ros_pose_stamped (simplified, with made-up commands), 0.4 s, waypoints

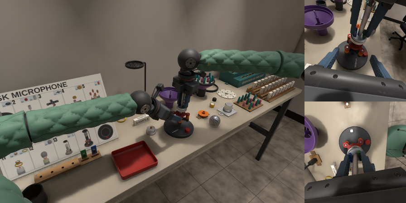R 706 -89 147, 1 -1 -100, -94 -34 0, 30. L 687 -29 116, 26 -78 -58, -95 -32 0, 85. Camera 104 273 587, 80 -28 -54, -31 -95 4
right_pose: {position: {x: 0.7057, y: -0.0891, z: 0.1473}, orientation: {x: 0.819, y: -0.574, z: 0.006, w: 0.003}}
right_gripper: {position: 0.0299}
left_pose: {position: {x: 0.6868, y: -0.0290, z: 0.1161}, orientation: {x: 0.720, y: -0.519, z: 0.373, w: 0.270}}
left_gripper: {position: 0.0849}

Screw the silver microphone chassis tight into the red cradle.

right_pose: {position: {x: 0.7066, y: -0.0892, z: 0.1473}, orientation: {x: 0.819, y: -0.574, z: 0.005, w: 0.003}}
right_gripper: {position: 0.0000}
left_pose: {position: {x: 0.6995, y: -0.0633, z: 0.0894}, orientation: {x: 0.721, y: -0.518, z: 0.372, w: 0.270}}
